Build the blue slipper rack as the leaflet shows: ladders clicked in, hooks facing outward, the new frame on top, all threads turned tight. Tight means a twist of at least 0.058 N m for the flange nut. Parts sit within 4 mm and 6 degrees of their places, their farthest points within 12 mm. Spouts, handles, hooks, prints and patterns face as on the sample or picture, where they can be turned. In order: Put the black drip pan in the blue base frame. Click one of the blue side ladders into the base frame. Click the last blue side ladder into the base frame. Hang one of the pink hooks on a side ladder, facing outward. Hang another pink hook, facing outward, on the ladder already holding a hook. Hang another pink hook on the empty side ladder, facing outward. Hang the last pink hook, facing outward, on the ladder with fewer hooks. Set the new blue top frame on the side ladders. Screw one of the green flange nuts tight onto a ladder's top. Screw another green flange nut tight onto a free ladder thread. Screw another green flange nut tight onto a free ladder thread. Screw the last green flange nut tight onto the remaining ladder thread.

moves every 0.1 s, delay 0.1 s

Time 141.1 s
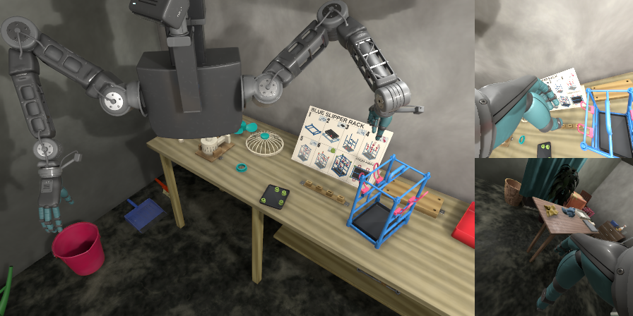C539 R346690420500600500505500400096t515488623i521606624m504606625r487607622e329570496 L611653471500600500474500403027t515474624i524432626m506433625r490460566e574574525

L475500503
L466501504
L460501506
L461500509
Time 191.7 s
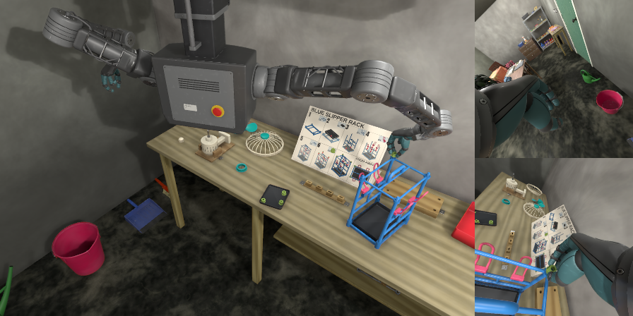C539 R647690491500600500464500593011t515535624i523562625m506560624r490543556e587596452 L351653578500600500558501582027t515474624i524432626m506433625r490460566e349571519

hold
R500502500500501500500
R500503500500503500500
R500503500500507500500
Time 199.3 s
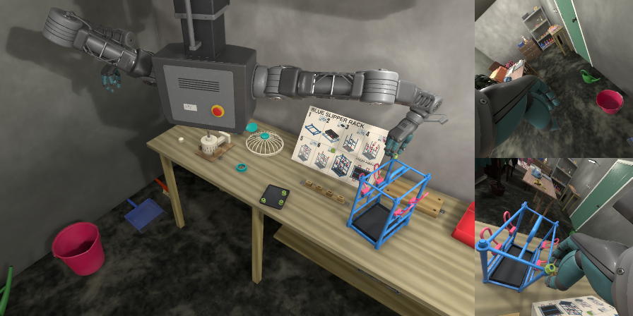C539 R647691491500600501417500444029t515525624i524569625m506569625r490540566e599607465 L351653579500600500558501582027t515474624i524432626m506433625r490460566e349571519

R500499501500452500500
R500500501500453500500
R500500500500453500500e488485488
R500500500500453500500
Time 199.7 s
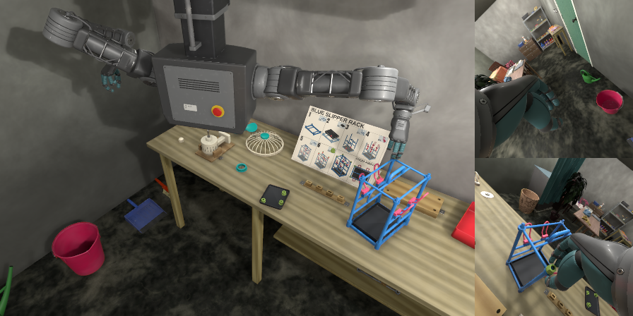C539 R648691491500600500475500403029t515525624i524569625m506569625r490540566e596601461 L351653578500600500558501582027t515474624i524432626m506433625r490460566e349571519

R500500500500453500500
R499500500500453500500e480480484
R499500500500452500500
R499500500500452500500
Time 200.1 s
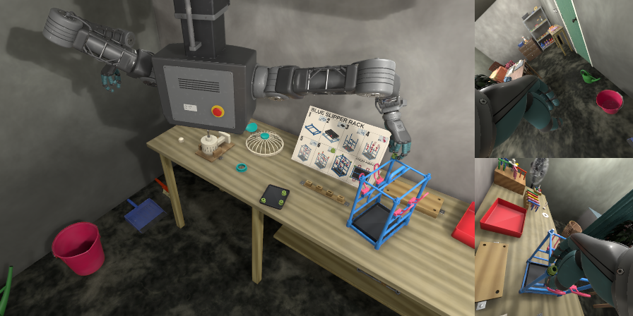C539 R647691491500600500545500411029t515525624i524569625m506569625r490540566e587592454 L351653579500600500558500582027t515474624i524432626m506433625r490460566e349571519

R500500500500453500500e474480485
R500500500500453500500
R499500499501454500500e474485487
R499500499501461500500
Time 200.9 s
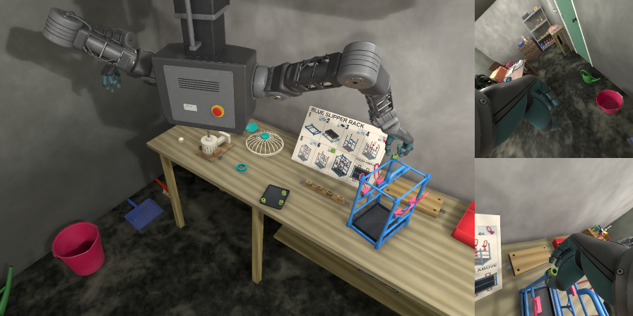C539 R647691491500600500600500498029t515525624i524569625m506569625r490540566e574581447 L351653578500600500558501582027t515474624i524432626m506433625r490460566e349570519

hold
R500500498
R500501497
R500501497
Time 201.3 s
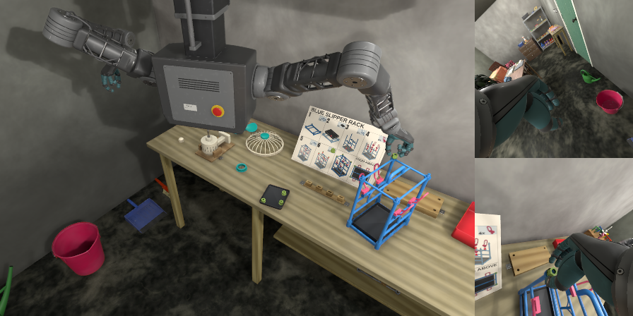C539 R647691490500600500600500498029t515525624i524569625m506569625r490540566e573581447 L351653578500600500558501582027t515474624i524432626m506433625r490460566e349570519

R500500499
hold
hold
Rt500506500i500495500m500494500
R500501500500501500500t500501500i500498500m500499500
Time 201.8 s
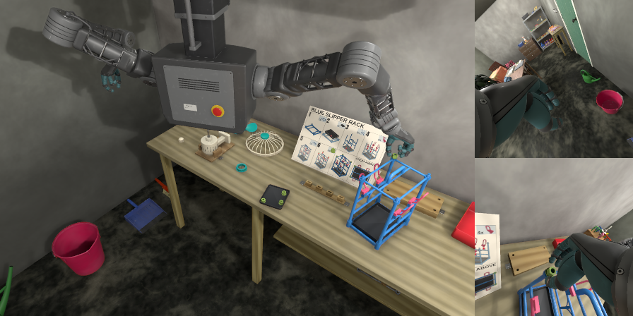C539 R647691490500600500600500498027t515526624i524568625m506568626r490540566e573581447 L351653578500600500558501582027t515474624i524432626m506433625r490460566e349570519

R500501500500502500500t500506499i500498500m500497499r500500499
R500500500500502500500t500504500i500496500m500495500r500500501
R500500500500503500500m500495500r500500501
R500500500500506500500i500495500m500495500
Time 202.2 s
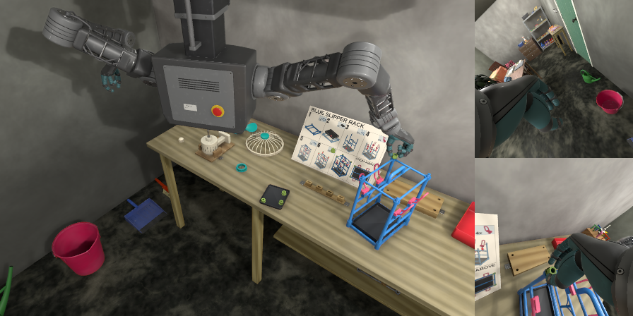C539 R647692490500600500600500494016t515531624i524563625m506562625r490540566e574582447 L351653578500600500558501582027t515474624i524432626m506433625r490460566e349570519

R500500501500513500500t500504500i500495500m500496500
R501500501500521500500t500502500i499500500m500499500r500500499
R501500501500535500500t500506498i499499499m500497498r500500497e516514504
R501500500500548500500t501508497i499498499m500496498
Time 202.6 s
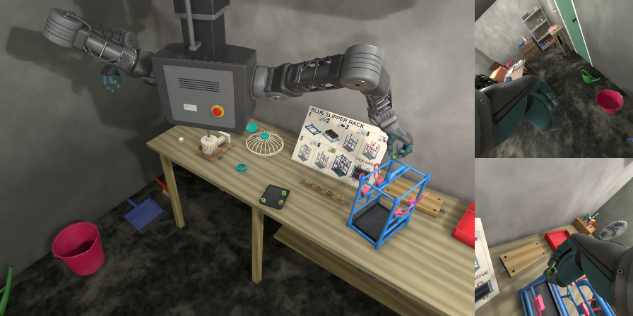C539 R647692490500600500592500462014t515532624i523561625m506561625r490540565e577585448 L351653578500600500558501582027t515474624i524432626m506433625r490460566e349571519

R501500501500554500500t502509497m500496498r500500497
R501500501500555500500t502509497i500497499m500495498r500500497e531525517
R501500501499555500500r500500497
R501500500499555500500t501509498i500495499m500494498r500500497
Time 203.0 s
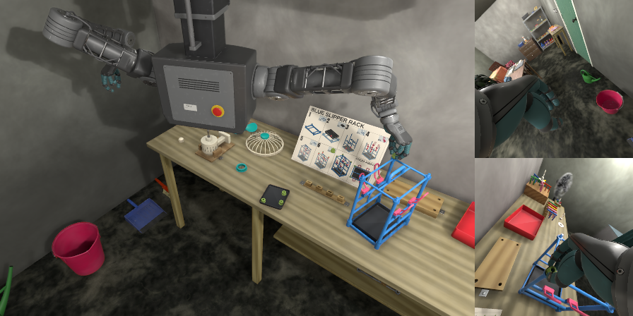C539 R647692490500600501536501407012t516534624i524560625m506561625r490540561e590595455 L351653578500600500558501582027t515474624i524432626m506433625r490460566e349570519

R501500500499555500500r500500497e522525517
R501500500500555500500
R501500500500555500500t501509497r500501498
R501500500500555500500
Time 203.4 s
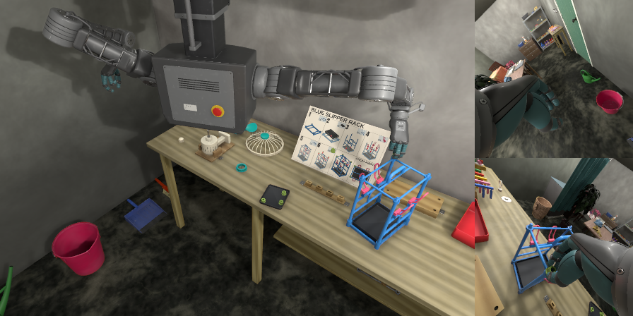C539 R647692490500600500456500410011t515534624i524560625m506560625r490540558e597604462 L351653578500600500558501582027t515474624i524432626m506433625r490460566e349571519

R500500500500554500500e508514508
R500500500500554500500r500501499
R500500500500554500500
R501500499500554500500
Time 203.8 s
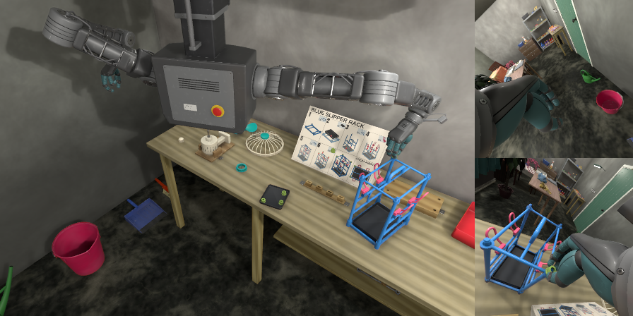C539 R648692491500600500404500471011t515534624i524560625m506560625r490542557e600608465 L351653578500600500558500582027t515474624i524432626m506433625r490460566e349570519

R500500499500554499500r500501499e492501487
R500500499500554499500
R500500499500555500500
R500500499500555500500
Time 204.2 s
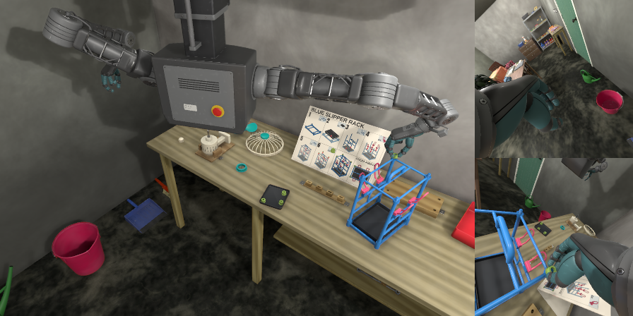C539 R648692490500600500414500550011t515534624i524560625m506560625r490543556e595607458 L351653578500600500558500582027t515474624i524432626m506433625r490460566e349571519

R499501499501554499500e474486472
R499501499501554499500
R498501499500554499500e466481473
R498501499500554499500
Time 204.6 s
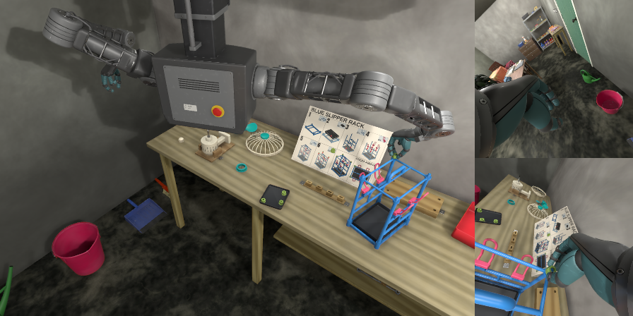C539 R648692490500600500478500597011t515534624i524560625m506560625r490543556e584600447 L351653578500600500558500582027t515474624i524432626m506433625r490460566e349571519

R498500499500554499500
R498500499500555500500
R498500500500555499500
R498500500500554499500t502509498i498495498
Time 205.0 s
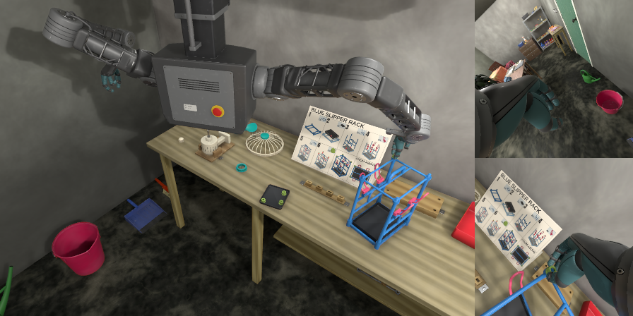C539 R648692490500600500557500582011t515534624i524560625m506560625r490543556e574586444 L351653578500600500558501582027t515474624i524432626m506433625r490460566e349571519

R498500500500554499500
R499499501500554499500
R499499501500554500500e525465559
R500499500500553500500
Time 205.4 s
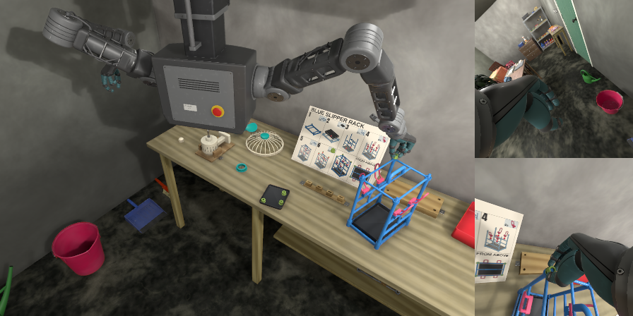C539 R648692490500600501599500515011t516534624i523560625m506560625r490543556e579569463 L351653578500600499558501582027t515474624i524432626m506433625r490460566e349571519

R500500500499549500500
R499500500499546500500
R499500500499544500500
R500500500500543500500e512506520
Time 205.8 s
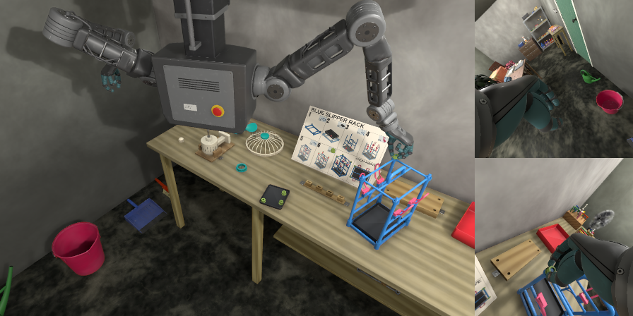C539 R648692490501600500585500447011t516534624i523560625m506559625r490543556e587565487 L351653579500600500558501582027t515474624i524432626m506433625r490460566e349570519

R500500500500544500500
R499500500500548500500
R499499501500552500500
R499500501500554500500e518523502
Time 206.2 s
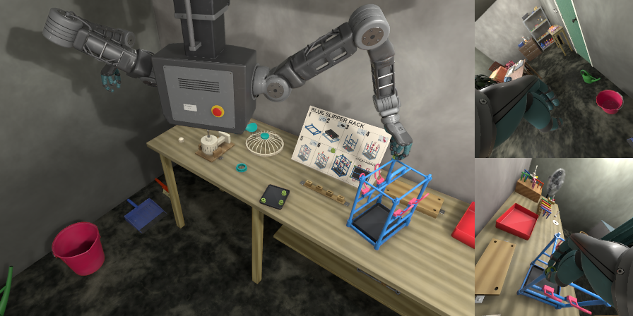C539 R647692490501600500529500404011t516534624i523560625m506559625r490543556e593572488 L351653579500600500558501582027t515474624i524432626m506433625r490460566e349571519

R500500500500555500500
R500500500500555500500
R500499500500553500500
R500500500500549500500
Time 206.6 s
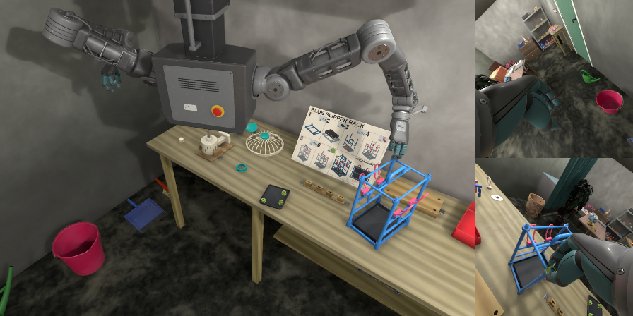C539 R648692491501600500449500414011t516534624i523560625m506559625r490543556e600583487 L351653578500600500558501582027t515474624i524432626m506433625r490460566e349571519

R500500500500542500500
R500499499500525500500
R500499500500509500500
R500500500t500507498m500497499
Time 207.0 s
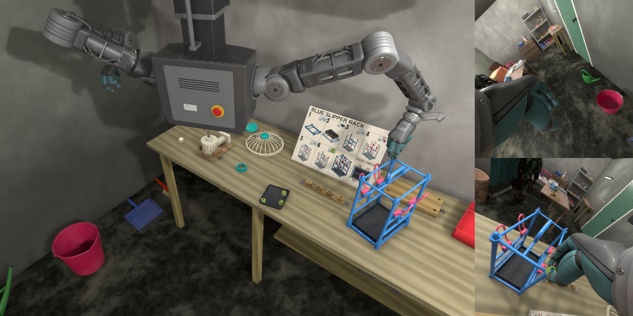C539 R648692491500600500419500441011t516534624i523560625m506559625r490543556e602588486 L351653578500600500558500582027t515474624i524432626m506433625r490460566e349571519

Rt500506498i499496499m500498499
hold
R500499500500499500500t500505499i500497499m500498499
R500499500500497500500t500502500i500499500m500499500
R500499500500492500500t500499500i500501500m500501500
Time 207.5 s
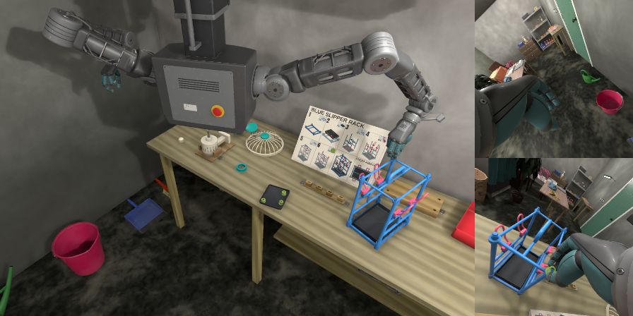C539 R648692491500600500420500440012t516533624i523560625m506560625r490543556e602588486 L351653578500600500558501582027t515474624i524432626m506433625r490460566e349571519

R500499500500480500500t500497500i500503500m500503500e497490506
R500499500500468500500t500495500i500505500m500505500
R500499500500457500500t500493500i500507500m500508500r500498504
R500499500500449501500m500506500r500497506
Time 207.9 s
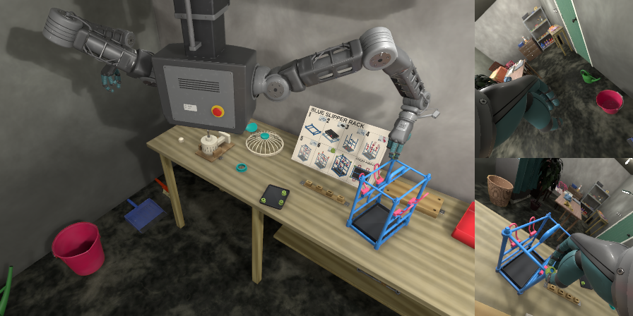C539 R648692491501600500446500416020t516529625i523564625m506564625r490543556e599582488 L351654579500600500558501582027t515474624i524432626m506433625r490460566e349571519

R500499500500446501500t499497500r500498508
R500499500500446500500
R500499499500446500500r500500504e482472507
R500500499500446500500
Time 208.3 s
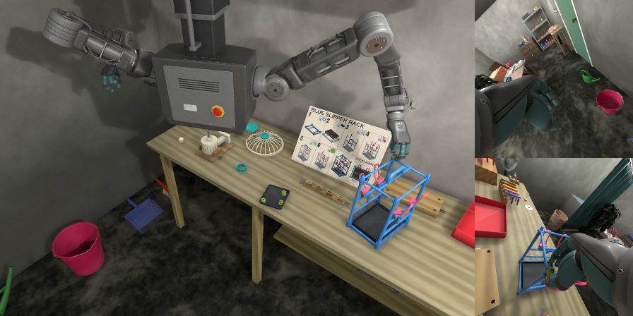C539 R648692490500600500524500403029t515524625i523568625m506569625r490540564e592570490 L351653578500600500558501582027t515474624i524432626m506433625r490460566e349571519

R501500500500449500500
R500500501501452500500e484489482
R500500501501453500500e483496463
R500500500500452500500
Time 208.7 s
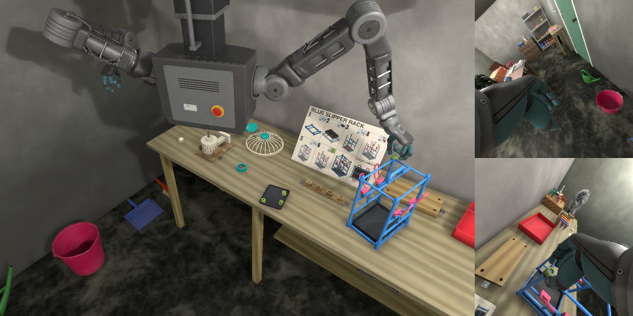C539 R647692490500600500584500446029t515524625i523568625m506569625r490540566e585565483 L351654579500600500558500582027t515474624i524432626m506433625r490460566e349571519

R501500500500451500500
R501500501501448500500
R501500500501446500500
R500501499500446500500
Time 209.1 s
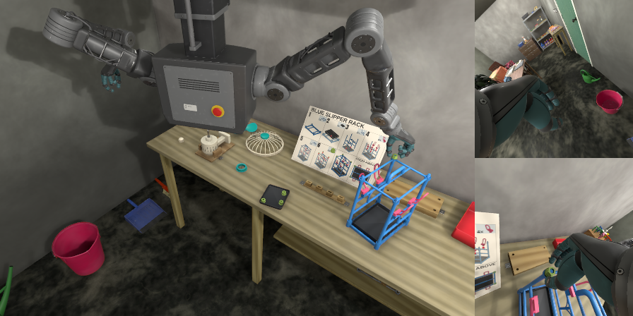C539 R647691490499600501598500519029t515524625i523568625m506569625r490540566e577571459 L351653578500600500558500582027t515474624i524432626m506433625r490460566e349571519

R501501500500446499500
R501500500500445500500
R501500500500445500500
R501500501500445500500
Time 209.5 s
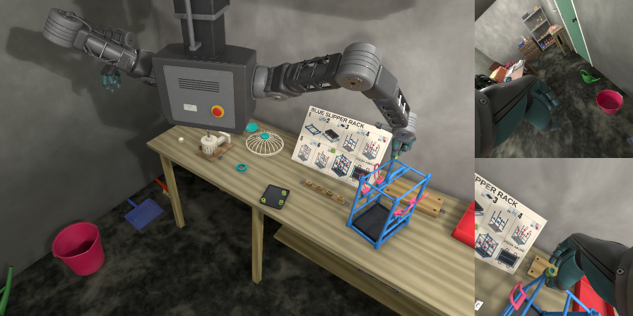C539 R647692490500600500553500585029t515524625i523568625m506569625r490540566e574588443 L351653578500600500558500582027t515474624i524432626m506433625r490460566e349571519

R501500501500446501500e524534503
R500499501500446501500
R500499501500445501500
R500500501500445501500
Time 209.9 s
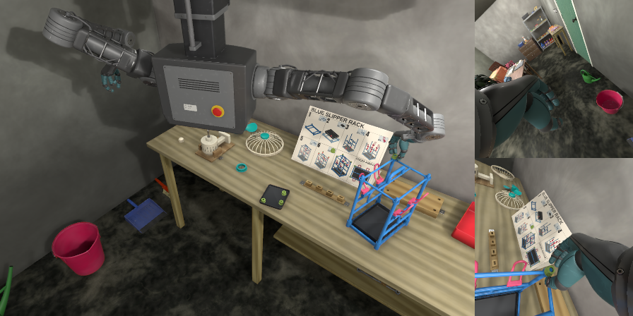C539 R648692490501600500474500596029t515524625i523568625m506569625r490540566e586601448 L351653578500600500558501582027t515474624i524432626m506433625r490460566e349571519

R500500502499445501500e531518528
R500500502499445501500
R500500502499446501500
R499500501499446501500
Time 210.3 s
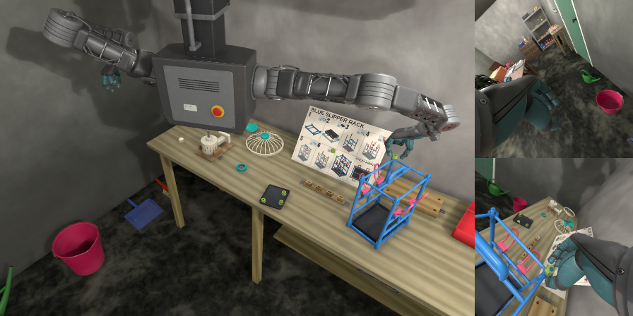C539 R648692490500600501411500546029t515524625i523568625m506569625r490540566e597607460 L351653578500600500558501582027t515474624i524432626m506433625r490460566e349571519

R499500501499445500500e511505515
R499500502500445500500
R500500502500445501500
R500500501499445501500
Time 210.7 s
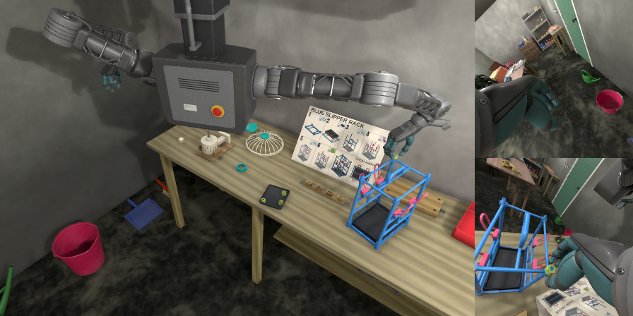C539 R648692490500600501406501466029t515524625i523568625m506569625r490540566e600608465 L351653578500600500558501582027t515474624i524432626m506433625r490460566e349571519

R499500500499446500500e495492494
R499500500500446500500
R500500500500445500500
R500500500500445500500e485482485
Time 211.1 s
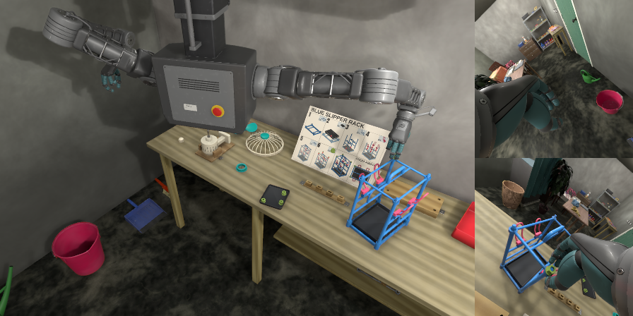C539 R647692491500600500461500408029t515524625i523568625m506569625r490540566e596603461 L351653578500600500558501582027t515474624i524432626m506433625r490460566e349571519

R499500500500446500500
R499500500500446500500
R500500500500446500500e474476481
R500500500500446500500
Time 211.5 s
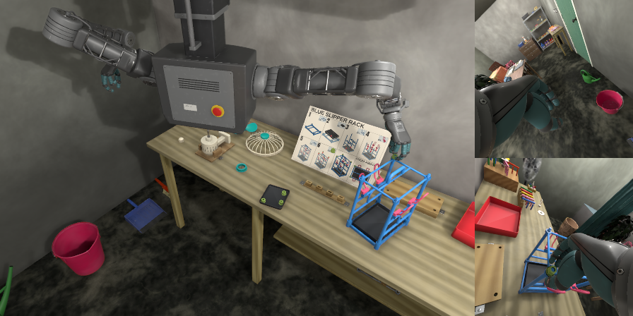C539 R647692491500600500541500409029t515524625i523568625m506569625r490540566e588593454 L351653578500600500558501582027t515474624i524432626m506433625r490460566e349571519

R499500499500446500500e469477482
R499500499500446500500
R500500499501451500500e473483488
R500500499501461501500
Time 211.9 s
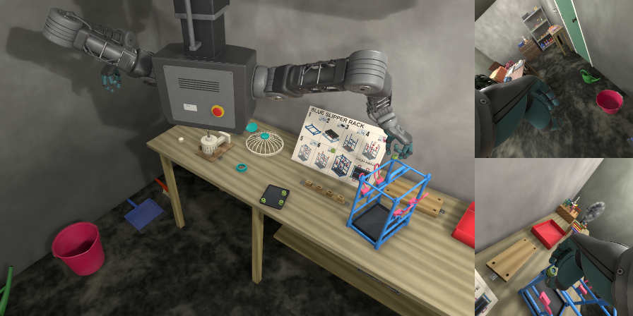C539 R647692491500600499594499467029t515524625i523568625m506569625r490540566e576584447 L351653578500600500558501582027t515474624i524432626m506433625r490460566e349571519

R500499498501475500500
R501499498500489500500
hold
R501500501501500500500
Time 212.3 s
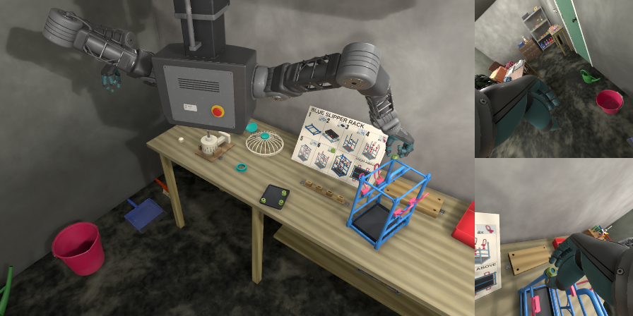C539 R647692490500600499600500498029t515524625i523568625m506569625r490540566e573581447 L351653578500600500558501582027t515474624i524432626m506433625r490460566e349571519

hold
hold
R500501499500501500500t500506500i500490500m500490500
R500501499500502500500
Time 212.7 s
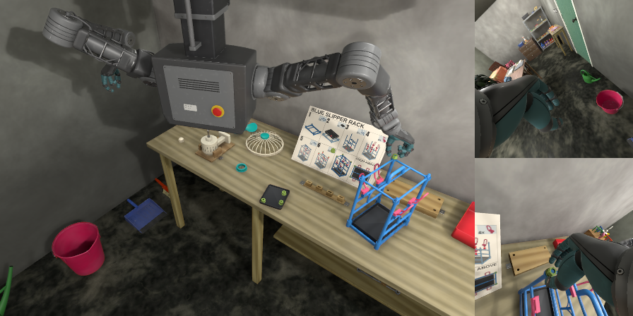C539 R647692490500600500600500498029t515525625i523568625m506569625r490540566e573582446 L351653578500600500558501582027t515474624i524432626m506433625r490460566e349571519

R500501500500502500500t500506500i500495500m500494500
R500500501500502500500t500505500i500497500m500497500
R500500501500503500500t500505500m500499500
R500500500500506500500t500503499m500497499
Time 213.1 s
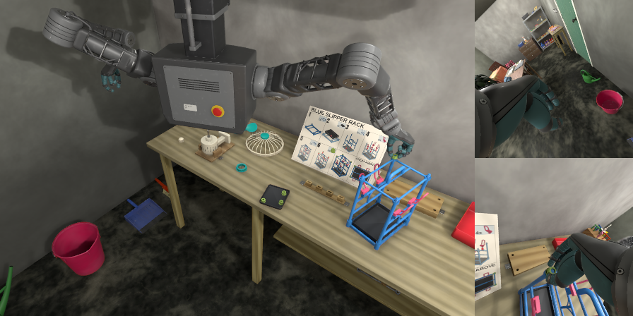C539 R647692490500600500600500495013t515532625i524559626m506561626r490540566e573582446 L351653578500600500558501582027t515474624i524432626m506433625r490460566e349571519

R500500500500512500500t501507498i499497499m500495498r500500498
R500500500500521500500t501506498r500500497e508510500
R500500501500536500500t501508498i499495499m500493498r500500497
R501500501500548500500r500500497
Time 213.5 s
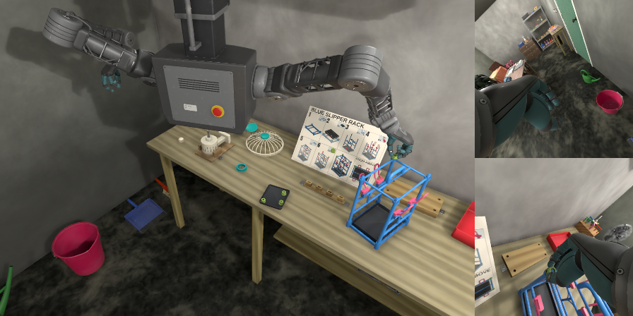C539 R647692490500600501595500470011t515533624i523558625m507560626r490540564e577586447 L351653578500600500558501582027t515474624i524432626m506433625r490460566e349570519

R501500501499553500500t500509497i500495498m499493497r500500497e530523514
R501500501499555500500t501510497r500500497
R500500501500555500500t500508498i500498499m499495498r500500497
R501500501500555500500t501509498m500494498r500501497
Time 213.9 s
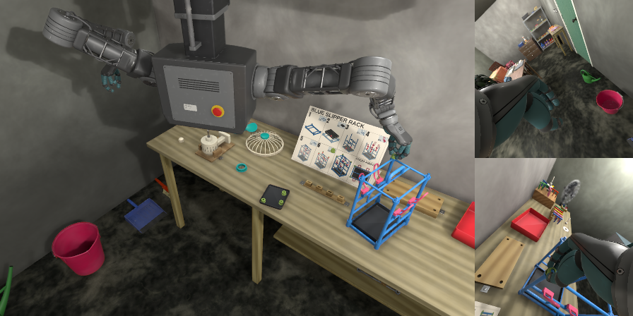C539 R647692490500600501545500411010t515533624i524556625m506559626r490540560e589595455 L351653578500600500558501582027t515474624i524432626m506433625r490460566e349571519

R501500500499555500500t501511497i499497499m500493497e523525518
R501500500499555500500
R501500500500555500500t500509497i499498499m500494497r500501499
R501500500500555500500t500507498m500494498
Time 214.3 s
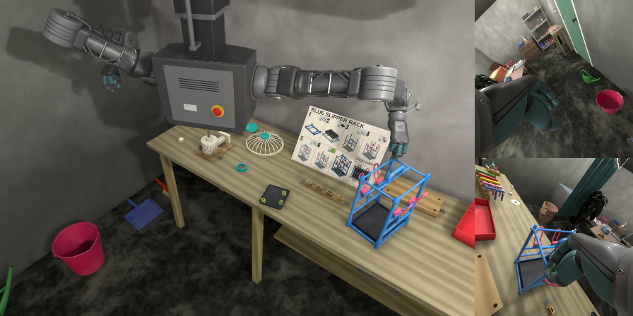C539 R647692490500600500465500406009t515533624i523556625m506559626r490541557e597604462 L351653578500600500558501582027t515474624i524432626m506433625r490460566e349571519

R501500500500554500500i500498500r500502499e508515508
R501500500500554500500t501509497i500497499m499493497
R500501500500554500500
R501501499500554499500t500508498i499498499
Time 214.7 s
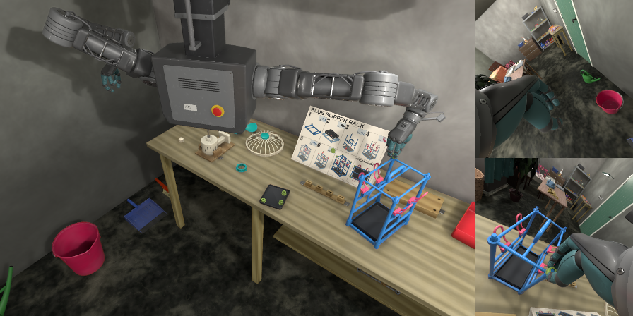C539 R647692490500600500408500462010t515533624i524556625m506559626r490543556e600609465 L351653578500600500558500582027t515474624i524432626m506433625r490460566e349570519

R501500499500554499500t500509497i499498499e492500488
R500500499500554499500t500511497i499497499m500492497
R499501499500555500500
R500500499500555500500
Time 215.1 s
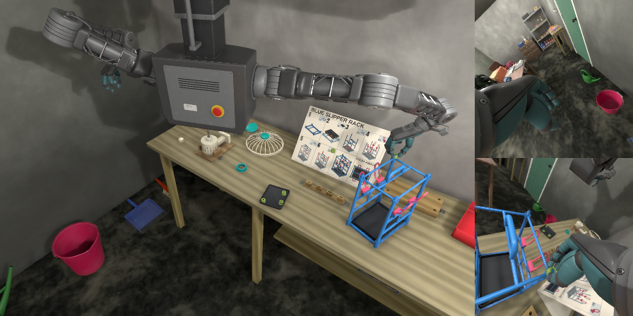C539 R648692491500600500409500541009t515533624i523556625m506559626r490543556e595607458 L351653578500600500558501582027t515474624i524432626m506433625r490460566e349571519

R500500498501554499500e473487471
R499501498501554499500
R498501499500555499500
R498501499500554500500e465476478
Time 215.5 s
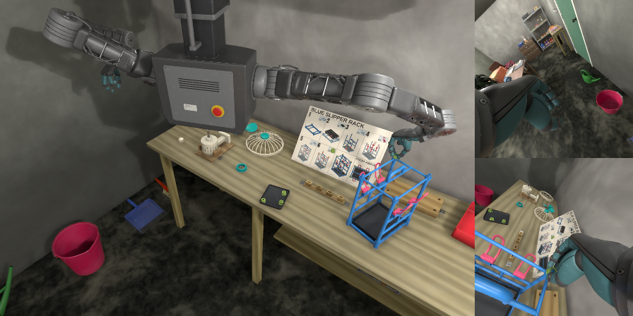C539 R648692490500600500468500595009t515533624i523556625m506559626r490543556e584600446 L351653578500600500558500582027t515474624i524432626m506433625r490460566e349571519

R498501499500554499500
R497501499500554499500
R497500499500554499500
R498500499500554499500
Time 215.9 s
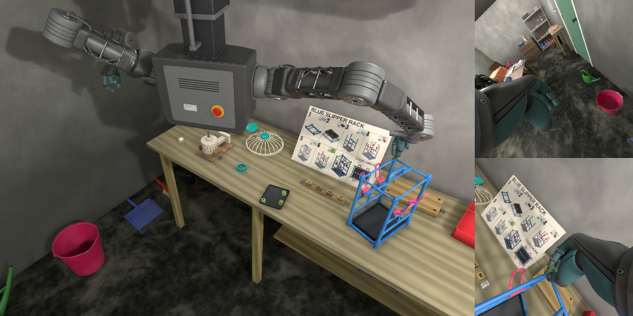C539 R648692490500600500547500588009t515533624i523556625m506559626r490543556e574586444 L351653578500600500558501582027t515474624i524432626m506433625r490460566e349571519

R498500500500553500500
R498499501500552500500t501509497
R499499500499552499500e524464558
R500500500499552499500
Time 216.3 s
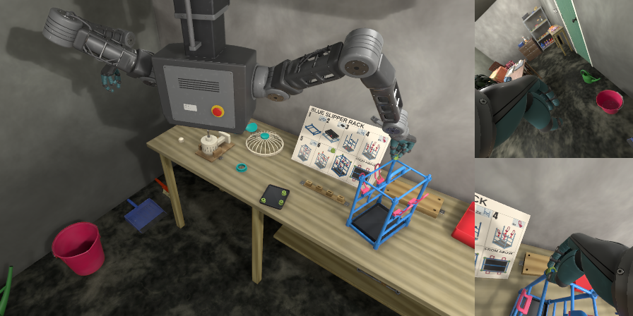C539 R648692490500600501596500527010t515533624i523556625m506559626r490543556e579570463 L351653578500600499558501582027t515474624i524432626m506433625r490460566e349570519

R500500500500549500500t500510497
R499499499500545500500e519489560
R499499499499543500500t500511497m500492496
R500500500499543500500e513502534
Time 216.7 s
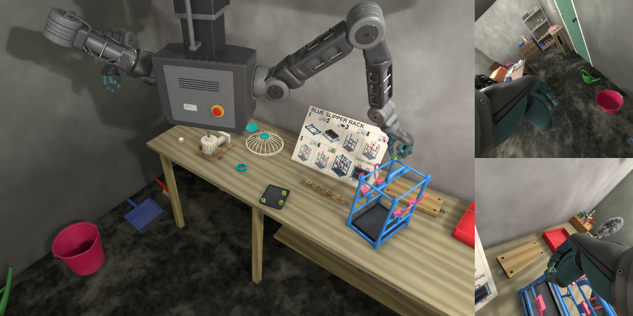C539 R648692490501600500590500457010t515533624i523556625m506559626r490543556e587564488 L351654578500600499558501582027t515474624i524432626m506433625r490460566e349571519

R500500500500543500500
R500499500500546500500
R500500501500550500500
R499500501501553500500
